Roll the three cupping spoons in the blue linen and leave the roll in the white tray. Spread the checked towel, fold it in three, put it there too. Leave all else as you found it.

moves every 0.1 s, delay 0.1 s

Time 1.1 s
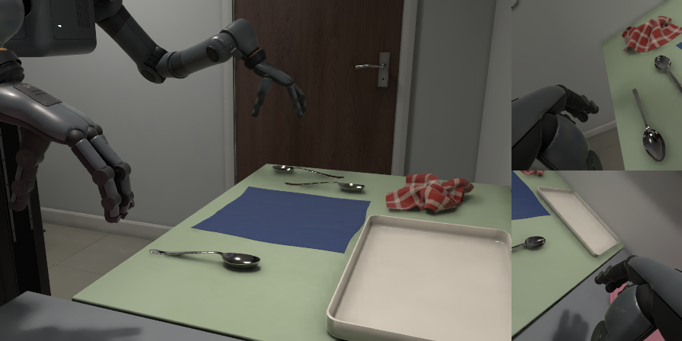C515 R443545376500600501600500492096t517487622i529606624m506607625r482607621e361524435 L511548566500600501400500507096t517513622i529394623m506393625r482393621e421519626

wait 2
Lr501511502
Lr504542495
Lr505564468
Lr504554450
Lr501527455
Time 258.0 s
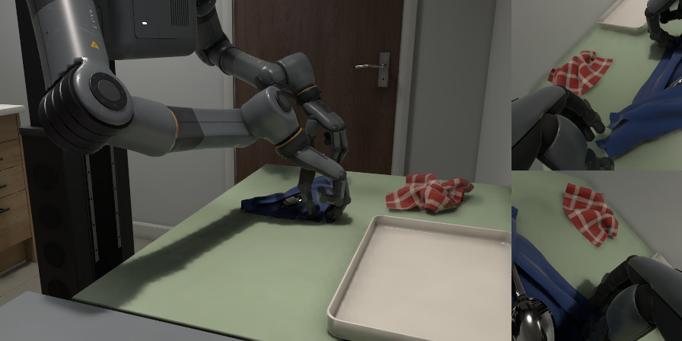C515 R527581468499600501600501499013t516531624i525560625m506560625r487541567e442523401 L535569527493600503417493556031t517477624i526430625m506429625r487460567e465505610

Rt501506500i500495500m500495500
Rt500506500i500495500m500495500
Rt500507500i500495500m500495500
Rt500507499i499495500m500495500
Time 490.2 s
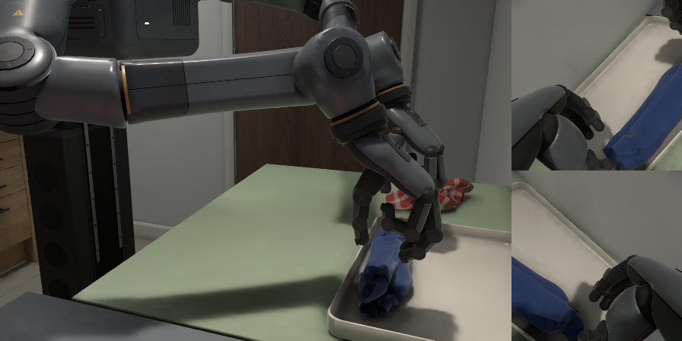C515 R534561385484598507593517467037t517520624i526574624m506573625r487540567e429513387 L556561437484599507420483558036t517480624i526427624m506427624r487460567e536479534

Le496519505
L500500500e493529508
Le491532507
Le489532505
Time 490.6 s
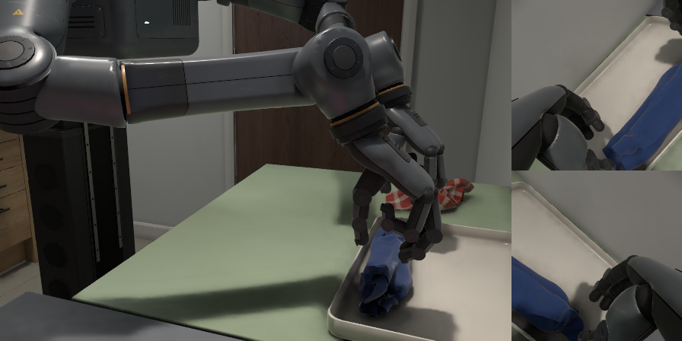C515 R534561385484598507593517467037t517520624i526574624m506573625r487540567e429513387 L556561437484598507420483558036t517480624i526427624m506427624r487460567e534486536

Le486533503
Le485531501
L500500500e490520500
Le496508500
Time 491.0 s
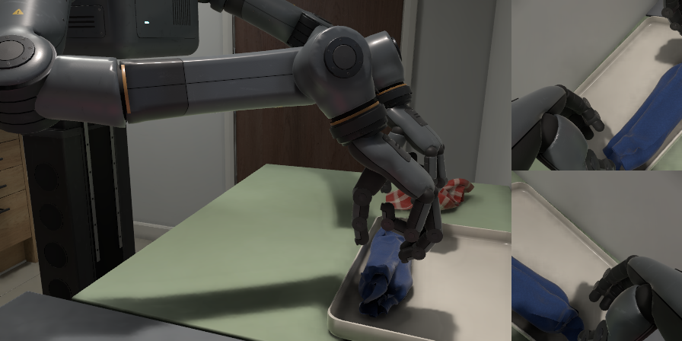C515 R534561385484598507593517467037t517520624i526574624m506573625r487540567e429513387 L556561437484598507420483558036t517480624i526427624m506427624r487460567e528501538

hold
hold
R503500510500498499500t500505500i500496500m500495500 L503500507500502500500t500495500i500504500m500504500
R508500523500496499500 L506500516499505499500
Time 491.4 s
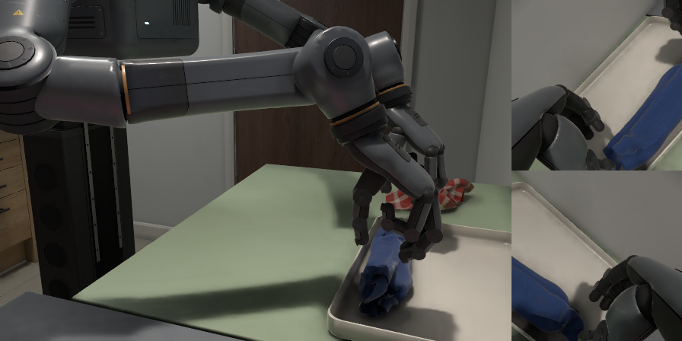C515 R534561386484599507593517468036t517521624i526573624m506572625r487540567e429514388 L556561438484598507421483559035t517479624i526427624m506427624r487460567e528502539

R513500537500494498500t500505500i500496500 L511500526498507499500i500504500m500504500
R517500547500492498500t500504499i500499500m500498499r500500499 L515501534498509499500t500496499i500501500m500501500
R519501551500492498500t500511497i500495499m500495498r500500497 L516501538498511498500t501489497i500505499m500504499r500499498
R518501551500492497500t500501500i500499500m500499500r500500499e520506512 L517501539498512498500t500498499i500501500m500501500r500499500
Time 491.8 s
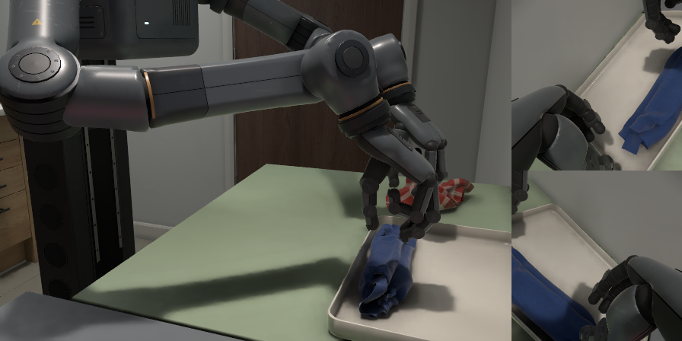C515 R542561405486599505597514478024t517528623i526569624m506567624r487540566e436517392 L562561452488599506429487569024t517472623i526431624m506431624r487460566e528500553

R518501550500491497500t500505499i500497499m500497499r500500499 L517500540498512498500t500494498i500503499m500503499r500500498
R518501550500491497500t500494502i500501501m500503501r500500502 L516501540498512499500t499506502i500499501m500499501r500500501
R518501551500491497500t500496501 L517501540498511499500e498483531
R518500551500491497500r500500501 L518501540498511498500
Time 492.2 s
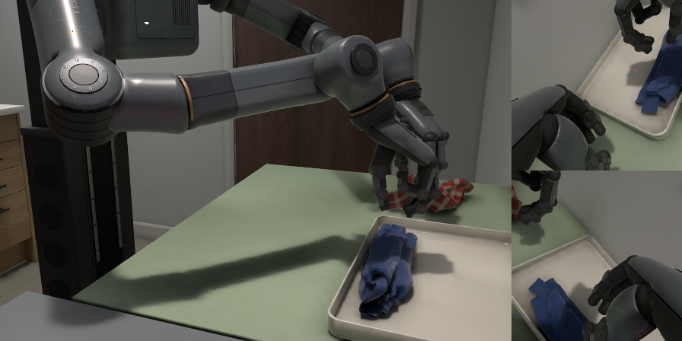C515 R549562424490599503599511490022t517529623i525567624m506566624r487540566e443519397 L569561467491599505441490580021t517471623i525433624m506433624r487459566e527496565

R518501551500491497500 L518500540499511498500
R518501551500491497500 L517501539499512498500t500501500
R518501551500491497500 L517501539498512498500
R518500550500491497500 L517501540498511498500
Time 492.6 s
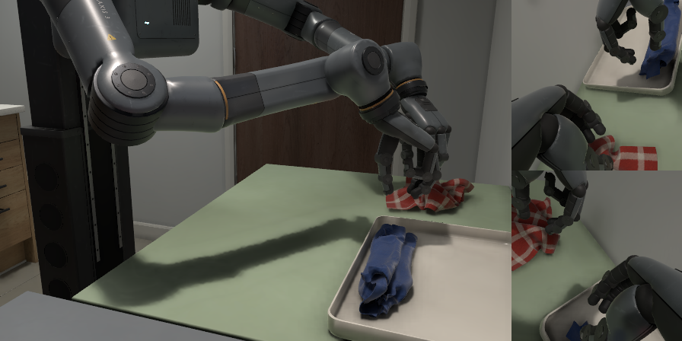C515 R559562450494600501600506505026t517526624i525568625m506568624r487540567e456521408 L578562486495600504458495590026t517474624i525432625m506432625r487459566e525487579

R518500551500491497500 L517501540498511498500
R518501551500491497500 L517501540499512498500
R518501550500491497500e524493526 L517501538499512498500
R517501547500492497500e523491525 L515501534498511499500
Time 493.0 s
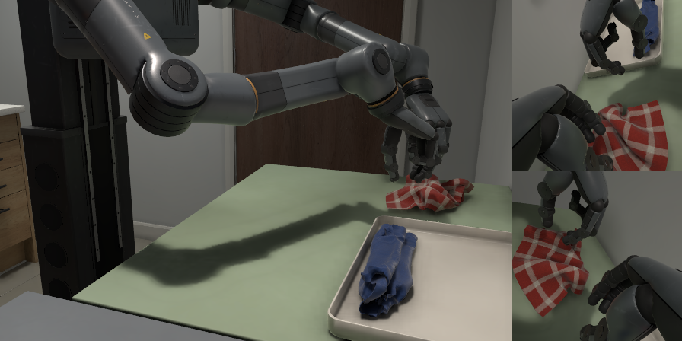C515 R566563469497600500598503518026t517526624i525568625m506568624r487540567e465520417 L585562502499600502472498596026t517475624i525432625m506432625r487459566e523484584

R513501537500494498500 L511500526499508499500
R508500525500496498500 L506500517500505499500
R504499512 L503500508500503500500
hold
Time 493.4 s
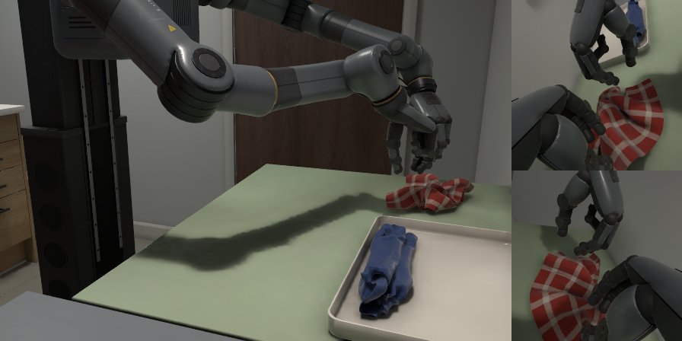C515 R572563484500600500597500526026t517526624i525568625m506568624r487540567e473517427 L590563512500600500482500598026t517475624i525432625m506432625r487459566e522484587

R500500499501499500500
hold
R500500500500500500500
R499501500t500498500i500502500m500502500 L500501500t500501500i500499500m500499500
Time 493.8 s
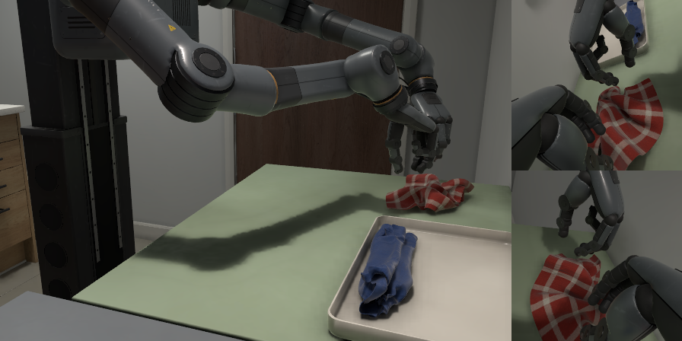C515 R572563484500600500596500526026t517526624i525568625m506568624r487540567e473516427 L590562512500600500483500598026t517475624i525432625m506432625r487459566e522484586

R499507500500501500500t500495500i500505500m500505500 L500507499
R499515499500502500500 L501515497
R499525498500503500500 L502525495501501500500
R498532498500504500500 L503532494
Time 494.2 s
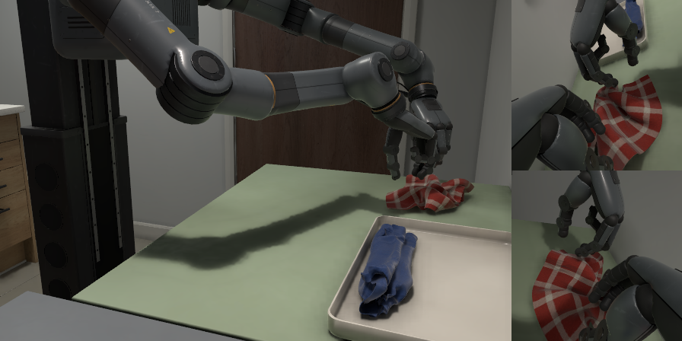C515 R572567484500600500597500524035t517522624i526572625m506573624r487540567e473517428 L590567511500600500483500599028t516475624i526431625m506431625r487459566e522486585

R498530498500503500500 L502530495500501499500e504514485
R499523499500502500500 L502523497500501499500
R499515500 L501515498
R499511500 L499511499
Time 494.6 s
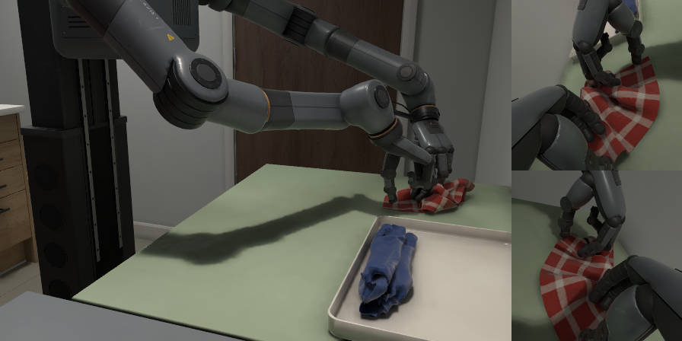C515 R571580483500600500598500520036t517521624i526573625m506573624r487540567e471520432 L591580509500600501485499599028t516475624i526431625m506431625r487459566e524493577

hold
R500502500 L500503501
Li500499500
Rt500499500
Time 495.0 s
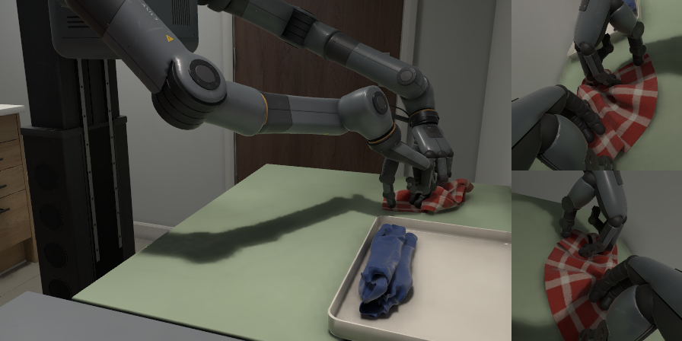C515 R571581483500600500598500520036t517521624i526573625m506573624r487540567e470520433 L591580509500600500484500599027t516475624i525432624m506431624r487459566e524494577

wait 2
R500502500 L500503501500500500500
R500503500 L500504502499500500500i500498500
R500504500i500500499 Lm500499500
L500504501
hold
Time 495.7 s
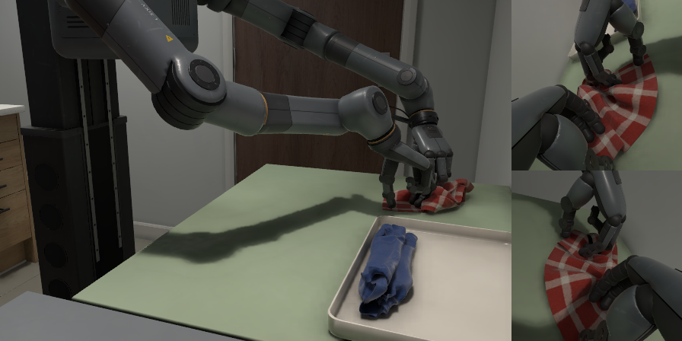C515 R571581483500600500598500520036t517521623i526573624m506573624r487540567e470520433 L591581509501600499484501599028t516475624i526431624m506431624r487459566e523494577

Rt500498500 Li500499501
Ri500500501
Rm500500501 Li500499501
hold
L500505501499500500500m500500501
hold
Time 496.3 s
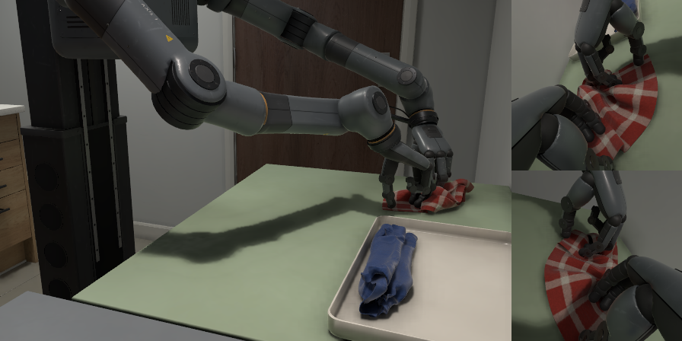C515 R571581483500600500598500520036t516521623i526573625m506573625r487540567e471520433 L591580509501600498484502599028t516475624i526431625m506431624r487459566e523494577

Rt501498501
Ri500501500 L500505501500500500500
hold
hold
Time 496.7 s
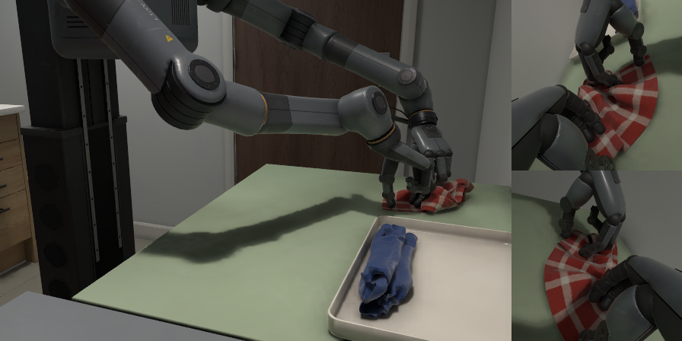C515 R571581483500600500598500520036t517521624i526573625m506573625r487540567e470520433 L591580509501600496484504599028t516475624i526431625m506431625r487459566e523495578

Rt500502501i500496500m500496500 Lt500497500i500503500m500504500
R501505499t500505500i499494500m500494500 Lt500495500i500505500m500506500
Rt500506500 Li499505500
Rt500507500i499494500m500494500 Lt500495500i499506500m500506500
Rt500507500i499494500m500494500 Lt500495500i499506500m500506500
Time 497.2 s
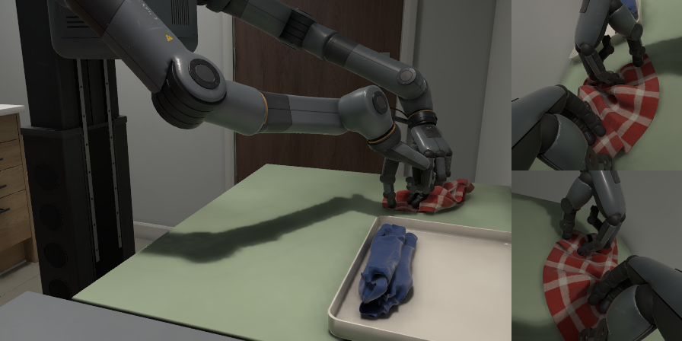C515 R571581483500600500598500520028t516523624i525568625m506567625r487540567e471520433 L591580509501600497484504599020t516472624i525435625m506436625r487459566e523495578

Rt501506500i499494500m500494500 L500506501t500495500i499506500m500506500
Rt501507499i499494499m500494499 Lt500495500i499506500m500506500
Rt501508499i499494499m500494499 Lt500495500i499506500m500506500
Ri499494500m500494500 Lt500494500i499507500m500506500
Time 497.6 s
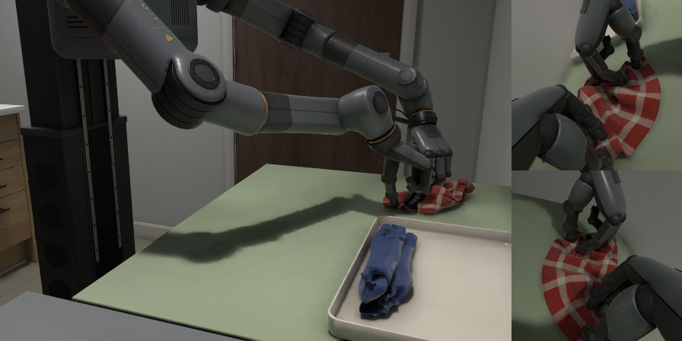C515 R571581483500600500598500520014t517530624i525560624m506559624r487540567e471520433 L591580508501600496484504599006t516466624i524442625m506444625r487459566e523495577

R501505500t500505500 Lt500494499i499507499m500506499
Rt500505500i500496500m500495500 Lt500494499i499506499m500506499
Rt500505500i499494500m500495500 Lt501493499i500501499m500506499
Rt500506500i499494500m500495500 Lt501497499i500502499m500502499
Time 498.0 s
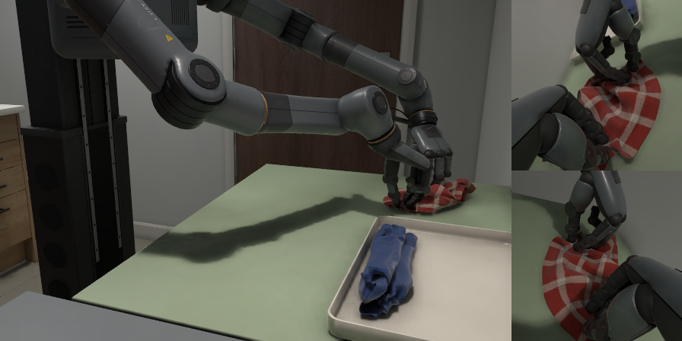C515 R571581483500600500598500520003t516535624i524554625m506553625r487540567e471520433 L591580509501600496484504599000t516463624i524447625m506448625r487459566e523495578

Rt501506500i499494499m500495500 Lt502483494i499510497m500508496r500500499
R501506499t501503500m500497500 Lt504469486i499517493m500515491r500500497
Rt502517494i499490496m500492496r500500499 Lt506461479i498522490m500520488
R501506499t504531486i499483493m500486491r500500497 Lm500519488r500500497
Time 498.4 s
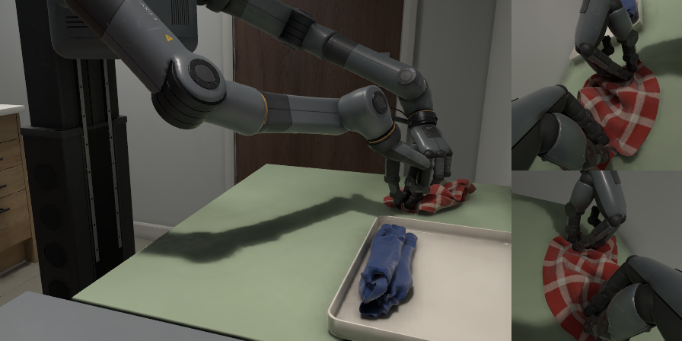C515 R571581483500600500598500520000t516536625i524551625m506550625r487540567e471520433 L591580509501600496484504599000t516463624i524448625m506449625r487459565e523495578

Rt507540478i498478489m500481487 Lr500500497
R501505499t507539479m500482488r500500497
Rr500500497 Lt506461479r500500497
Rr500500497 Li498521490r500500497
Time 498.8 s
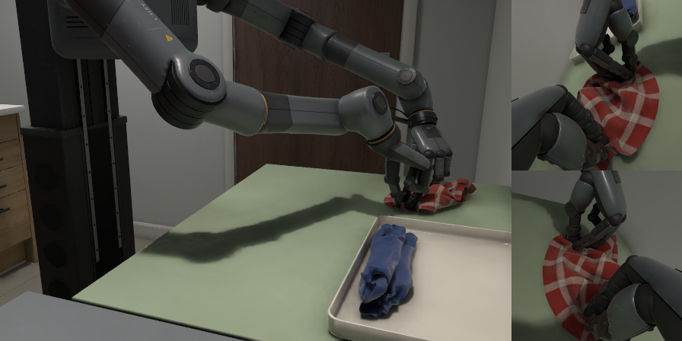C515 R571581483500600500598500520000t516538624i524550625m506549625r487541563e471520433 L591580509501600496484504599000t516462624i524448625m506450625r487459561e523495578

Rr500500497
Rr500500497 Lr500499497
R501503499 L500505502
R500497497500502500500r500501497 L500499502501498500500
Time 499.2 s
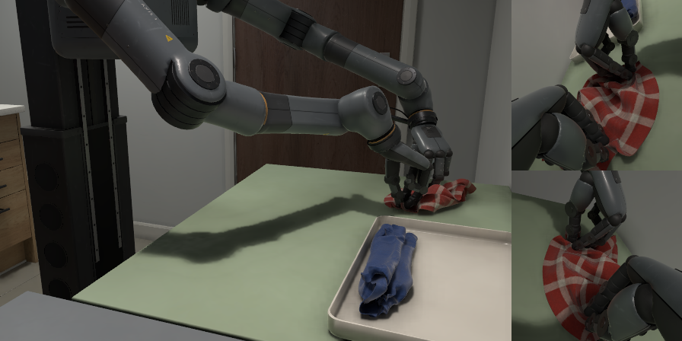C515 R571581483500600500598500520000t516539624i524550625m506549625r487541560e471520433 L591580509501600496484504599000t516462624i524449625m506450625r487459558e523495578

R499488495500503499500 L500490503500495500500r500499499
R499475492499504498500 L500477503499492499500t507461479
R497467490499505498500r500501499 L499469502499491499500
R497471492500505498500 L499473502499493499500
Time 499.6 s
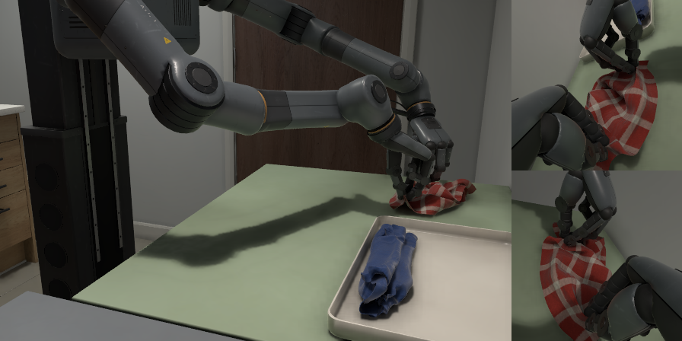C515 R570572480502600499599498515000t516539624i524550625m506549624r487542557e469521429 L591572510502600496474504596000t515461624i524449625m506450625r486457557e521489584

R498481494500504499500r500501499 L500482501500495499500
R500492497 L501492500500497500500
L501498500
L500500500
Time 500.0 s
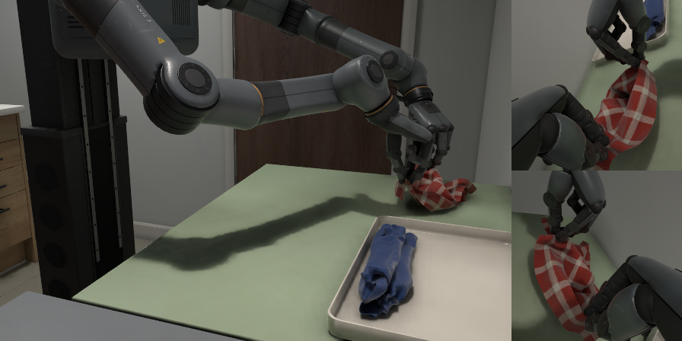C515 R570567478503600499599497511000t516539624i524550625m506549624r486543556e468521427 L591567510503600496469505595000t515461624i524449625m506450625r486457557e521486587

hold
hold
R501489497500502499500e505494491 L500489500499497499500
R503476494500503499500e509487483 L502477500499494499500
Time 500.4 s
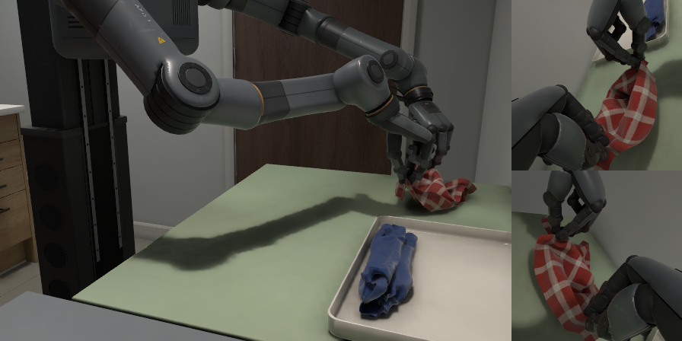C515 R570565478503600499599497510000t516539624i524550625m506549624r486543556e469520426 L591565510504600495468505594000t515461624i524449625m506450625r486457557e520485588

R504462491499505498500e511483482 L503462500499492499500
R504452489499507498500e510485486 L503452500499489499500
R504447487500507497500e509487491 L503447500499488498500
R505447487499507497500e509487494 L503447500499488498500
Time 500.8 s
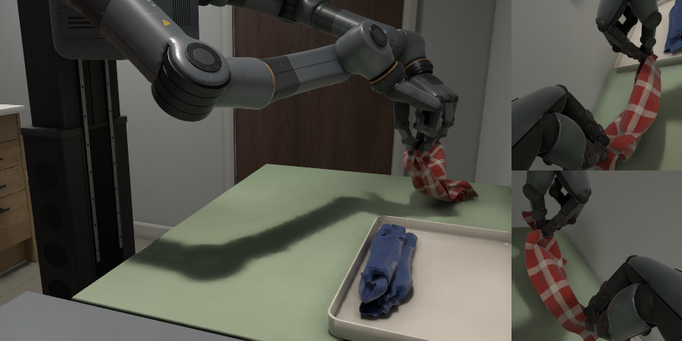C515 R572546473507600498600493501000t516539623i524550625m506549624r486543556e473514419 L593546510507600495454508588000t515461624i524449625m506450625r486457557e518474594

R506447487499507498500e512485496 L504447500499487499500
R506447488499507498500e513484498 L504447499499487499500
R505448488499507497500e513483499 L504448499499488499500
R505450488499507497500e512482499 L504450500498489499500i498521490
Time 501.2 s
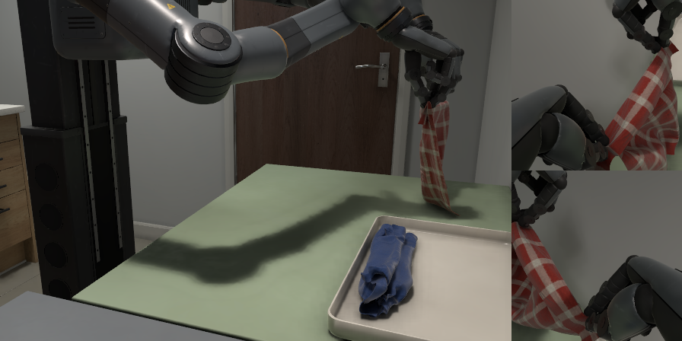C515 R575522467511599496599489490000t516539623i524550625m506549624r486543556e478507418 L595522510510599495438510578000t515461623i524449625m506450625r486457557e516465597

R503460490500506498500 L502461500499491499500
R502473493500504499500 L502473501500493499500
R502487496499502500500 L502487501
hold
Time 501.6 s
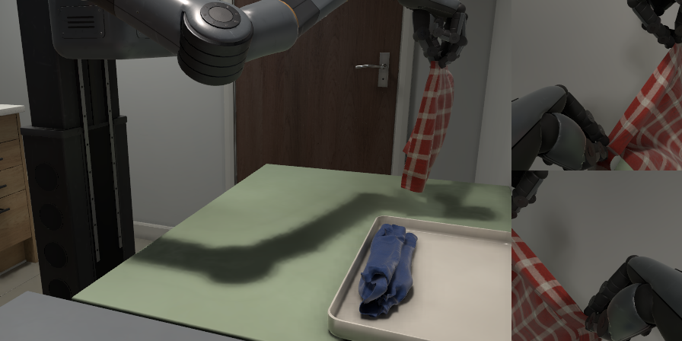C515 R576509465513599495598487484000t516539623i524550625m506549624r486543556e481502418 L595509510512599494431512571000t515461624i524449625m506450625r486457557e515461598

L501502502
hold
hold
hold
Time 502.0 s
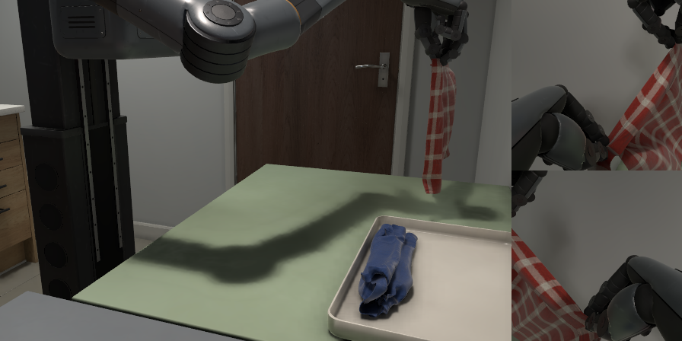C515 R576509464512599495598487484000t516539623i524550625m506549624r486543556e482502419 L595509509512599494430512571000t515461624i524449625m506450625r486457557e515461598

hold
R500501498
hold
hold
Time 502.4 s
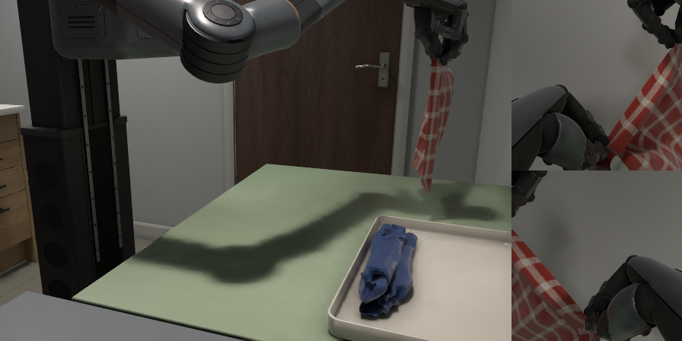C515 R576509464512599495598487484000t516539623i524550625m506549624r486543556e482502419 L595509509512599494430512571000t515461624i524449625m506450625r486457557e515461598

hold
hold
hold
hold
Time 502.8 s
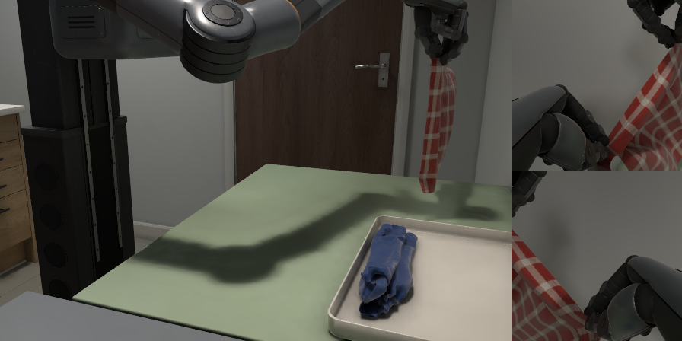C515 R576509464512599495598487484000t516539623i524550625m506549624r486543556e482502419 L595509509512599494430512571000t515461624i524449625m506450625r486457557e515461598

hold
hold
hold
hold
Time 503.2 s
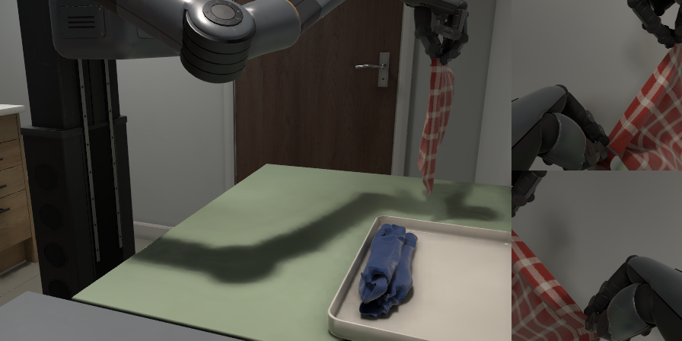C515 R576509464512599495598487484000t516539623i524550625m506549624r486543556e482502418 L595509509512599494430512571000t515461624i524449625m506450625r486457557e515461598

hold
hold
hold
hold
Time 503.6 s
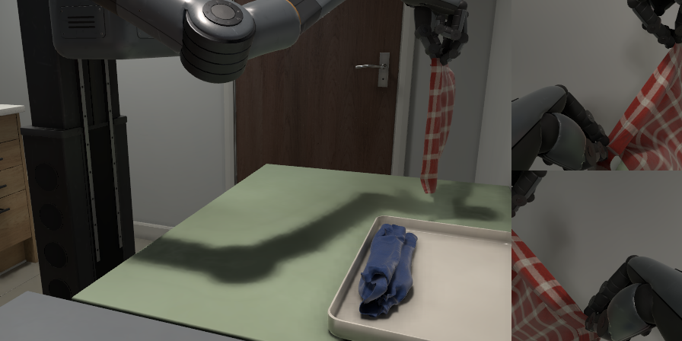C515 R576509464512599495598487484000t516539623i524550625m506549624r486543556e482502418 L595509509512599494430512571000t515461624i524449625m506450625r486457557e515461598

hold
hold
hold
hold
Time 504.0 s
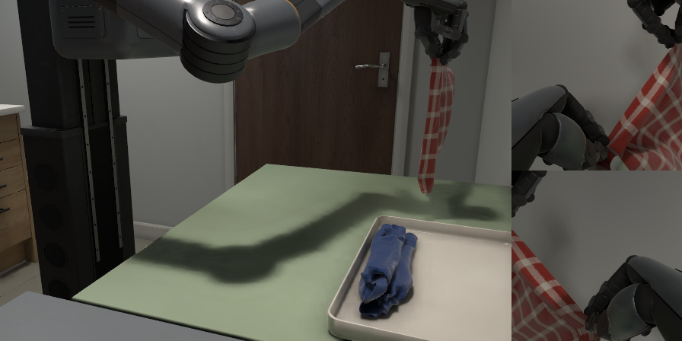C515 R576509464512599495598487484000t516539623i524550625m506549624r486543556e482502418 L595509509512599494430512571000t515461624i524449625m506450625r486457557e515461598

hold
hold
hold
R494510501500500501500 L496511504501500501500
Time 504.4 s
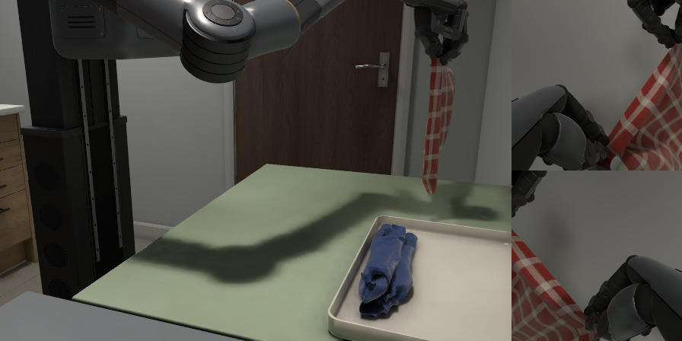C515 R576509464512599495598487484000t516539623i524550625m506549624r486543556e482502418 L595509509512599494430512571000t515461624i524449625m506450625r486457557e515461598

R488520504501500502500 L489521506501500502500
R482529507502500504500 L482530509502500504500
R476535510502500505500 L476535511503500505500
R469538512502500506500 L470537514503500506500
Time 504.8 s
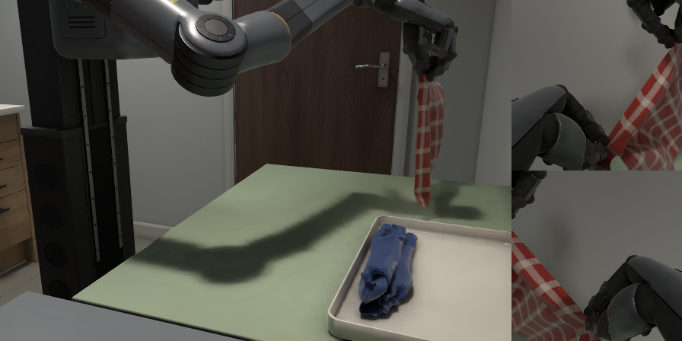C515 R569520468507600497598492484000t516539623i524550625m506549624r486543556e477508419 L588520512507600497430507571000t515461624i524449625m506450625r486457557e512462601

R465537513502500506500 L466537516503500506500
R463537514502500506500e480520497 L464537516503500506500
R462537514502500507500 L463537516503500506500
R463537514502500507500 L463537516503500506500
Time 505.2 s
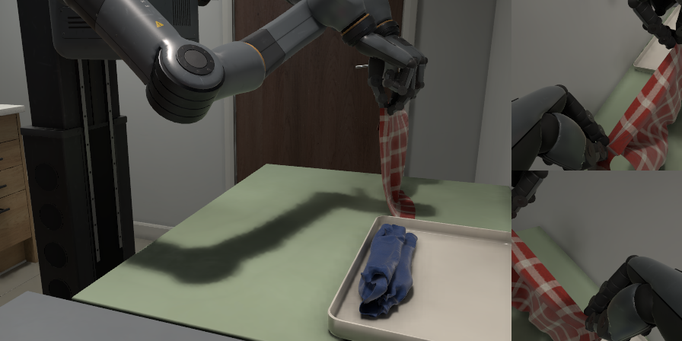C515 R553535474499600501599501483000t516539623i524550625m506549624r486543556e468518418 L573535519499600501429499571000t515461623i524449625m506450625r486457557e505460605

R463537515502500506500 L463537517502500506500
R462536515502500505500 L463537517502501505500
R461535515501499504500 L462536518502501504500
R460534515 L461534518
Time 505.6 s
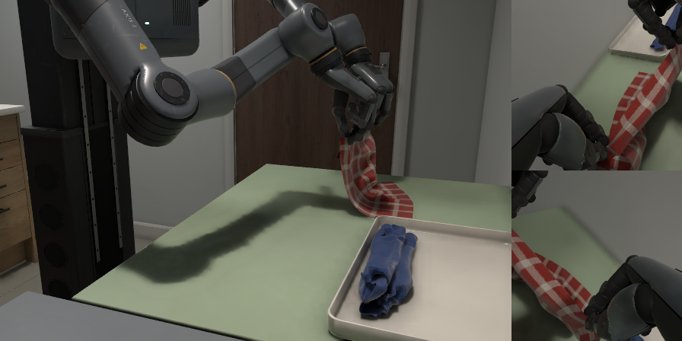C515 R539549480492600503598508483000t516539623i524550625m506549624r486543556e461524419 L559549525492600503430492571000t515461623i524449625m506450625r486457557e501459608

R459533516e473513498 L460533518
R458533517500500500500e474512498 L459533518500500500500m500519488
R458533516500500499500e473511499 L459533519
R459533516e474510500 L459533519500500500500
